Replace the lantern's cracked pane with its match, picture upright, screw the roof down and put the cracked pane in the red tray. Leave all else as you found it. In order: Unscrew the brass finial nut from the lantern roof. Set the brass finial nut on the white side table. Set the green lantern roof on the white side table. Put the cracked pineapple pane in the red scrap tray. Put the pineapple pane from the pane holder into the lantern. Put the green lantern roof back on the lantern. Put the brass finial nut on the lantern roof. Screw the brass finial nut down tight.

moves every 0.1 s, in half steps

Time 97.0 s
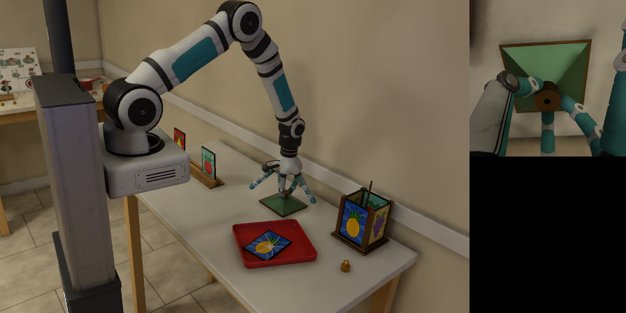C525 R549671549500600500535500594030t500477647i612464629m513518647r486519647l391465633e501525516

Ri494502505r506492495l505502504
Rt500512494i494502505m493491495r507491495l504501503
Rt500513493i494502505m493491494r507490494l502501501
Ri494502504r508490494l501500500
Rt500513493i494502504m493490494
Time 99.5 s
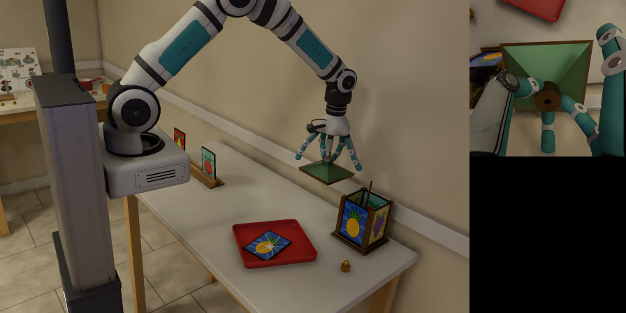C525 R579624524500600500535500594028t500478646i590471645m513517646r487518646l405469643e497508494

R568436438
R568444436
R570454437
R568474438
R562498443
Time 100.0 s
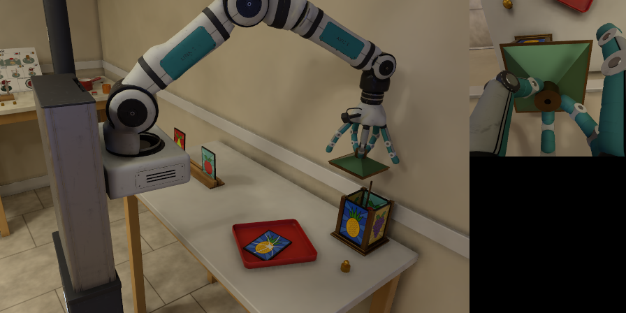C525 R598611508500600500535500594028t500478646i590471645m513517646r487518646l405469643e504513488

R546516455500498500500
R527524472
R510520488
hold
R498498499
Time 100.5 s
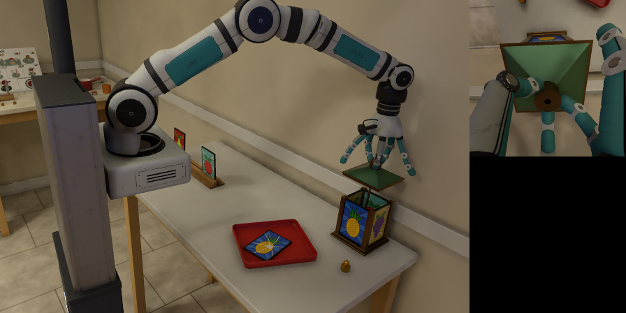C525 R605616501499600500534500594028t500478646i590471645m513517646r487518646l405469643e510520485

R498496499
hold
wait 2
R496498501
hold
Rm492491494r508489494
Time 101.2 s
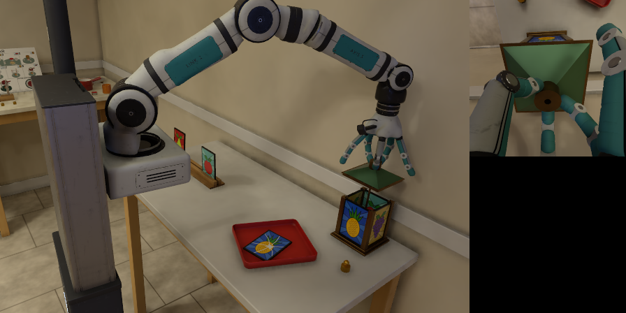C525 R605616501499600500534500594028t500478646i590471645m513517646r487518646l405469643e510520485

hold
hold
R498500501
R498506501
R498516501499498498500
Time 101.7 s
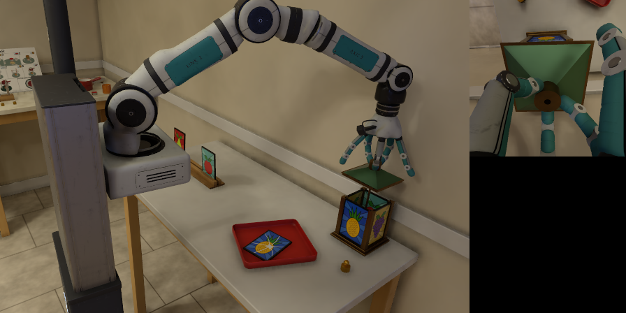C525 R605617502500600500534500594028t500478646i590471645m513518646r487518646l405469643e510520486

R498526499
R498534501
R498540499
R498542499
R498538499
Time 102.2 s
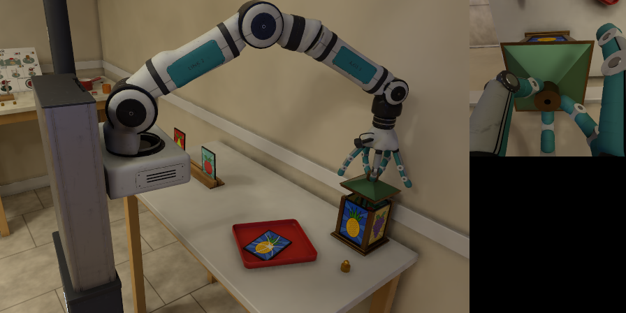C525 R605626502500600500533500594028t500478646i590471645m513518646r487518646l405469643e512524486

R498532499
R498528499
R498522499
R496516499
R496508499
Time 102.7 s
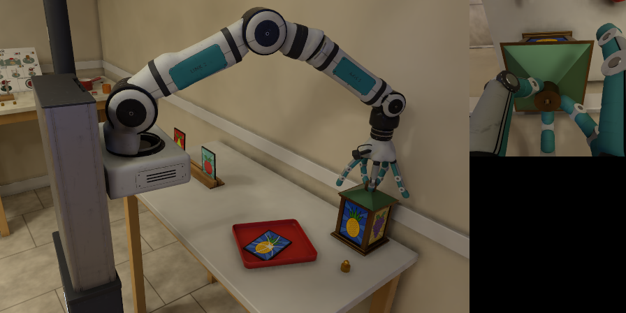C525 R605635502500600500533500594028t500478646i590471645m513518646r487518646l405469643e514527487

R498504499
hold
hold
R498500499500498500500t500510495m494493496r507492495l496499498
Rt500504499m498498499r502497499l499500499
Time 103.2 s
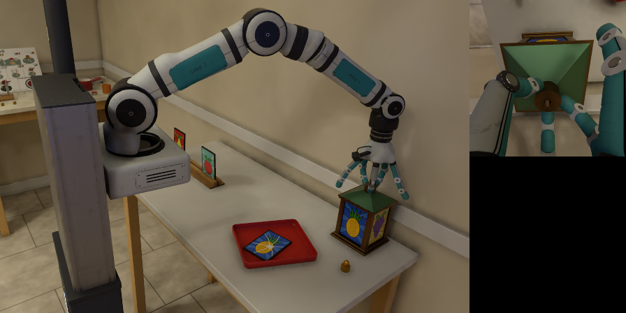C525 R605636502501600500533500594028t500478646i590471645m513518646r487518646l405469643e515528487

Rt500499500m500501500r500501500l501500500
R498498499r500501500l502500501
R498492499m500501500r500501500l503501502
R496480499t500500499m501501500r499501500l502501502
R492460500500498500500t500497500i504499498m502503500r497503500l498500499
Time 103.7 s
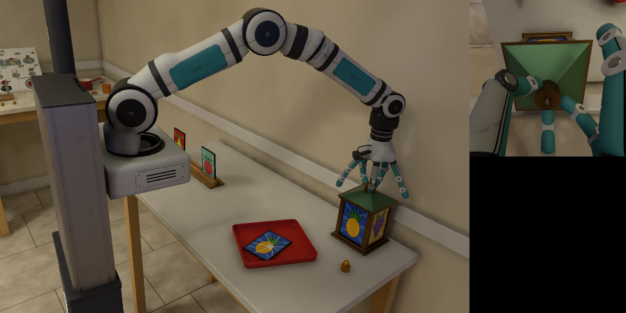C525 R605635502500600499533500595032t500475646i590471645m514519646r486520647l406470644e514527487

R484448499t500499500m501501500r499501500l495499497
R466450494500496500500t500499500i508497496m501501500r499501500l492497495
R448460485500494500500i512496493l489496492
R439484466500492500500t500499500i513496491m501501500l493497495
R437512451499492502500t500499501i511496491l490497492
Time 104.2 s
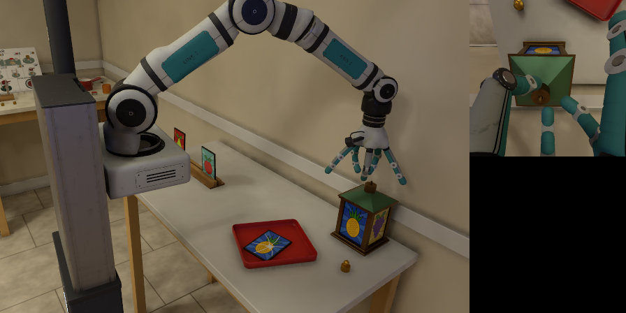C525 R595625499501600500528500596037t500474646i603467637m515521646r485521647l397466637e506514485

R444536442499492502500i509497493l494498494
R453550439500492500500i506498495l495498496
R460560437500492500500l495498496
R464568436499492502500i502500499
R472574438500490500500i501500499
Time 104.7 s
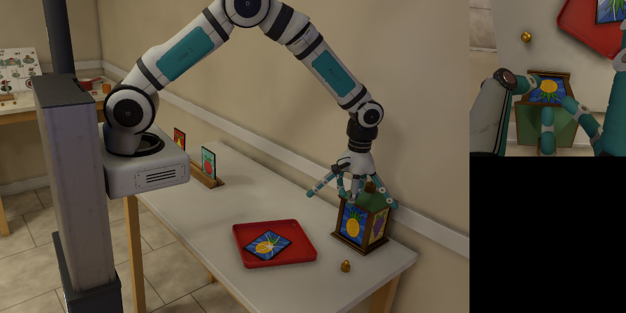C525 R584639483500600500521500598038t500473647i612464630m516522646r485522647l388463630e504512478

R479576442500490500500l499500499
R486578446500492500500i501499499
R494580448500492500500i502499498
R502580455500492500500i503499497
R509576463500492500500i501500499
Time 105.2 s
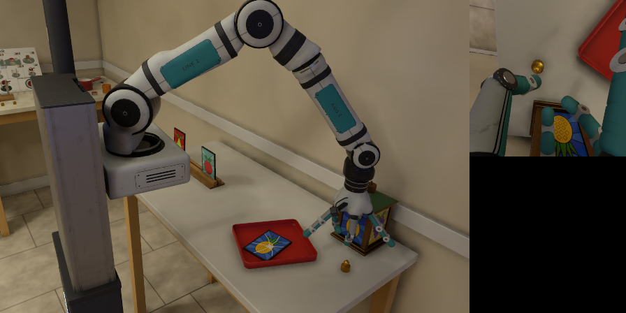C525 R581660469499600500513500599038t500473647i612463630m516522646r485522647l389464631e512523471

R510558474
R508536486499496498500
R504514495
hold
R498498499
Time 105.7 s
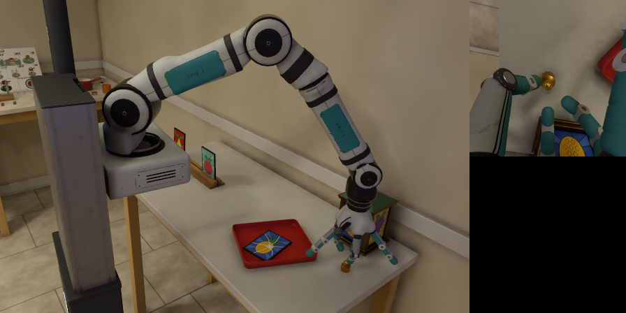C525 R584669465500600500509500600038t500473647i613464629m516522646r485522647l389464631e517530469

hold
R498500499
R498508499
R498520501
R498536501
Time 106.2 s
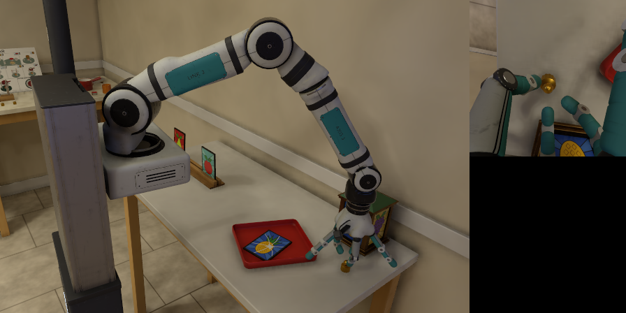C525 R584673465500600500509500600038t500473647i613464629m516522646r485522647l389464631e517531469

R498546499
R496538499
R498524499t500502500m499499500r501498500
R498512499t500505500m497496500r503496500
Rt500505500m495494500r503496500
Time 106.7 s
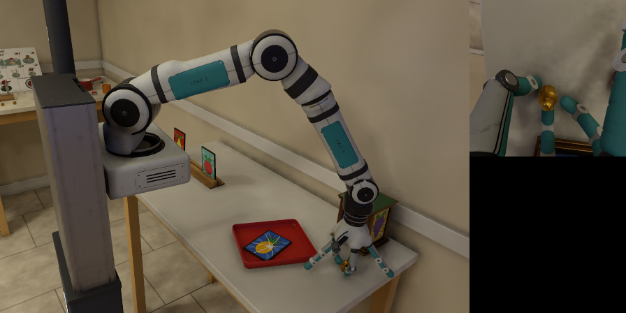C525 R583681465500600500509500600032t500476647i613464629m514520646r486519647l389464631e520538469

R498500499t500506500m497496500r503495500
R498498501t500505500m497496500r503495500
Rt500501499m499499499r501499499
Rt500504498i498500501m497497499r503497498l499500499
Rt500508496i495501504m496494497r504494496l502501502
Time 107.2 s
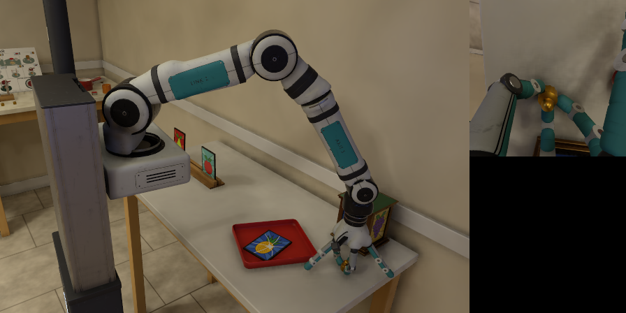C525 R583681465500600500509500600023t500481646i612464630m511516646r489516646l389464631e520538469

Rt500511495i494502505m495492496r505492496l505502504
Ri494502505l507502506
Ri494502505m495493495l506502505
R498496499i494502505r506493495l506502505
R498488499i494502504
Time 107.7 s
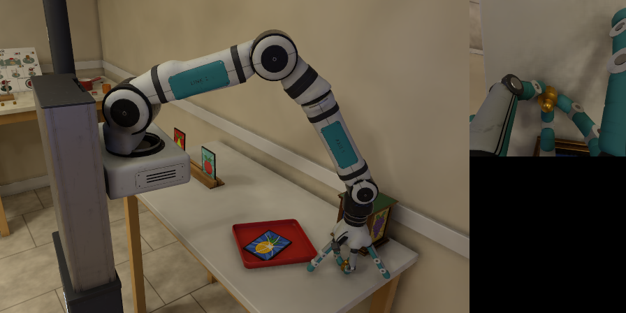C525 R583681465500600500509500600020t500482646i602467638m511515646r489515646l398467639e520538469

R498474499t500507496i494502504m495495497r505494496
R499450502t500506497i494502504m496496498r503495498
R499426504502498501500i493502504
R504404509502494501500t500507496i494502503m495495497r504494497
R506396514500492500500t500508496m495493496r505493496
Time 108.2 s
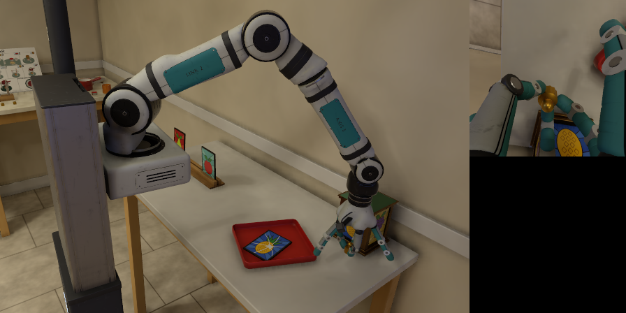C525 R584666466500600500508500600021t500482646i593469643m511515646r489515646l400468640e515528469

R514396525500492500500t500509495i496502502r505492495
R517400534499494502500
R523402542499494502500m494493496
R529404550500492500500r505493496
R533412559500492500500
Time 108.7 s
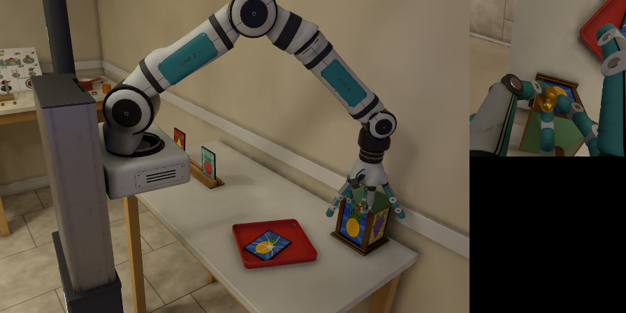C525 R591637477500600500500500600020t500482646i590471645m511515646r489514646l400468640e508516474

R536424564500492500500
R540436570500494500500
R542446572502494501500
R542464572502494501500
R539482567500494500500
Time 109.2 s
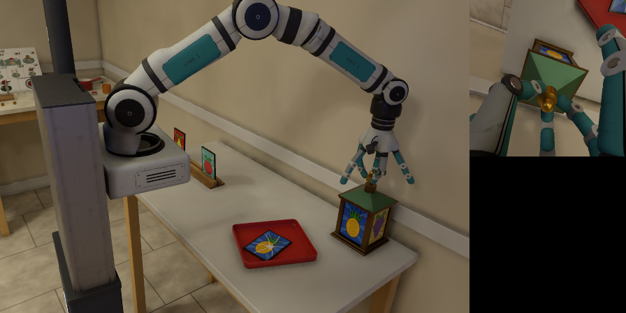C525 R602624496499600500494500600020t500482646i590471645m511515646r489514646l400468640e509518482

R529500552500494500500
R516508530
R505508510
R499500502
R498498499501500498500
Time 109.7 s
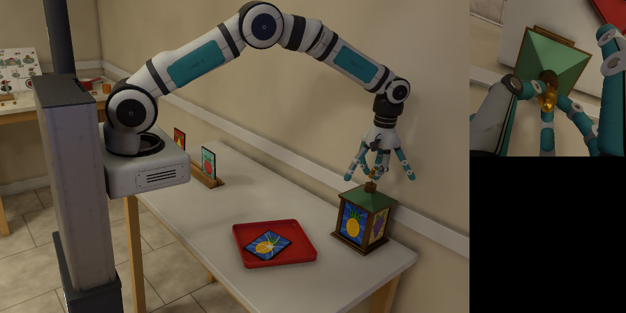C525 R605625502499600500492500600020t500482646i590471645m511515646r489514646l400468640e512524486

hold
hold
R498500499
R496504499
R494508498
R494510498500504500500
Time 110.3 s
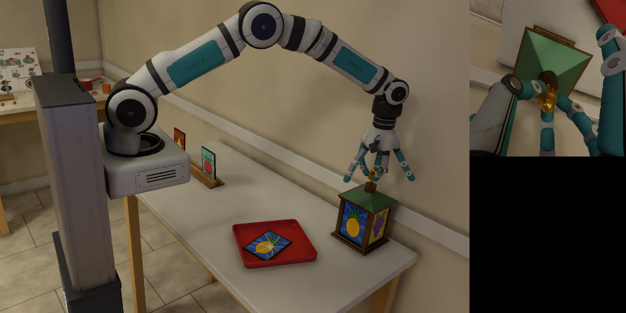C525 R605627502500600500492500600020t500482646i590471645m511515646r489514646l400468640e512524486

R497510497500508500500
R499510498500510500500
R498508499501512498500
R498506499501514498500
R498504499500512500500
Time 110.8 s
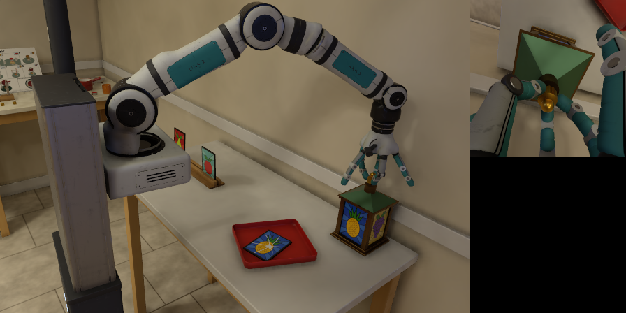C525 R605630502501600500502500600020t500482646i590471645m511515646r489514646l400468640e513524486

R496504499500514500500
R498502499500546500500
R496498499500582500500
R496498499500600500500
R498498499500604500500
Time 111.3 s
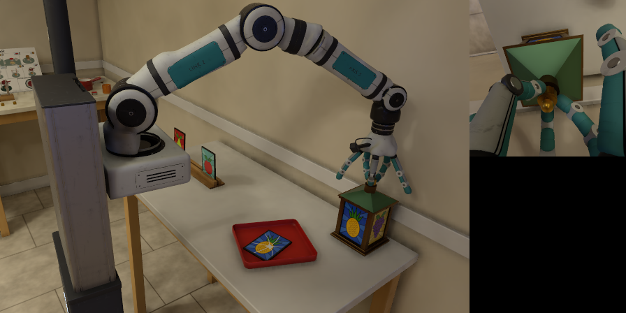C525 R605630502500600500552500586020t500482646i590471645m511515646r489515646l400468640e513525486

R498498499502604501500
R498498499502604501500t500508496i499500500m494493495r506493495
R498498499500604500500
R498498501500604500500
R498498501500604500500
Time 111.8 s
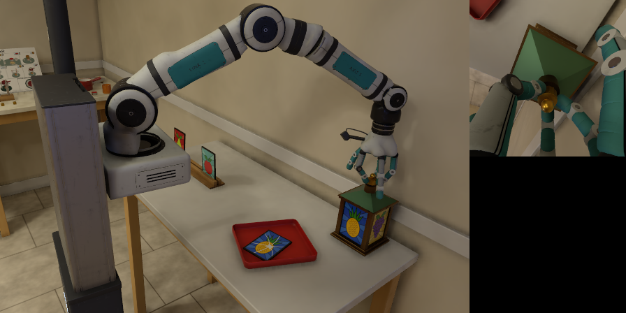C525 R605631502500600500600500507020t500482646i589471645m511514646r489515646l400468640e513525486

R498498499500598500500
R498498499500562500500
hold
hold
hold
Rt500504498m497496498r503496498
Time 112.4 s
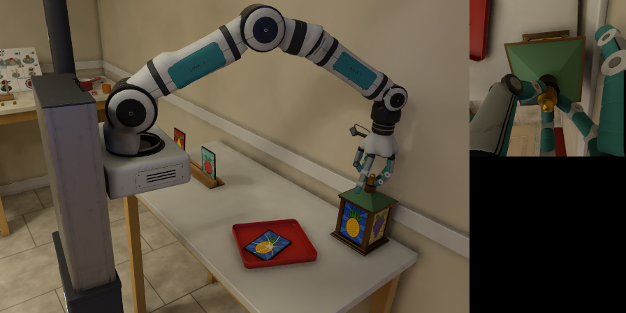C525 R605631502500600500592500462020t500482646i589471645m511514646r489515646l400468640e513525486

R498498499500492500500t500501500m500499500r501500500
R498498499500454500500t500499500m500501500r500501500
R498498499500416500500m500501500r500501500
R498498499500396500500t500499499m501501499r500501499
R498498499500392500500t500499500i502499499r499501500l499500499
